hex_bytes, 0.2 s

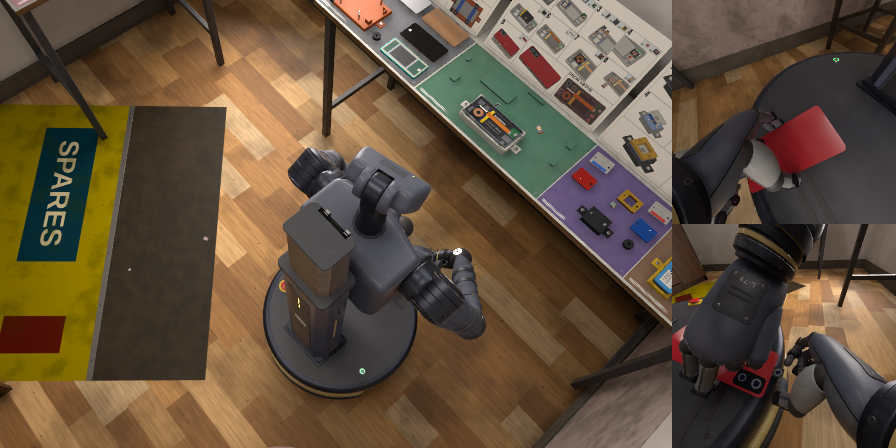R 308 1907 662, -54 77 -35, -57 -2 82, 10, tips 17 29 107, 18 65 108, 6 44 74, -10 40 66, -21 39 60. L 236 1875 609, -46 88 -14, -54 -15 82, 65, tips 15 -5 124, 23 -88 125, 6 -82 125, -10 -43 56, -22 -41 51. Base. Camera 2164, 3 92 40, 100 -4 0

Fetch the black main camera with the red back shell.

800800800800800800F8E7FF8497FF8017C08008008008008008008008008008008008008008008008007B4800800800800800800800800800800800800800800800800800800
